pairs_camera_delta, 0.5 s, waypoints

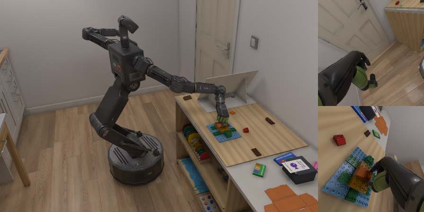R 414 119 1783, -15 88 46, 28 48 -83, 14, tips 14 27 124, 15 67 125, 7 45 63, -10 43 56, -22 42 51. L -234 -496 2518, 5 85 53, -99 12 -9, 18, tips 17 -24 106, 17 -70 108, 7 -44 74, -10 -40 66, -21 -39 59. Base. Camera 1118, -5 -85 -52

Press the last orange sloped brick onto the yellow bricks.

R: position x=-2 y=+9 z=+5 rotation rx=+0.1 ry=-0.1 rz=+0.2 grip=-14 thumb thumb_x=+5 thumb_y=+37 thumb_z=-16 index index_x=+7 index_y=-36 index_z=-17 middle middle_x=+0 middle_y=+0 middle_z=+0 ring ring_x=+1 ring_y=-1 ring_z=+0 little little_x=+0 little_y=+0 little_z=-1 | L: rotation rx=-0.1 ry=+0.5 rz=+0.1 grip=-1 thumb thumb_x=+0 thumb_y=+0 thumb_z=+1 index index_x=+0 index_y=+0 index_z=+0 middle middle_x=+0 middle_y=+0 middle_z=+0 ring ring_x=+0 ring_y=+0 ring_z=+0 little little_x=+0 little_y=+0 little_z=+0 | base forward=+0 left=+0 turn_left=+0.0
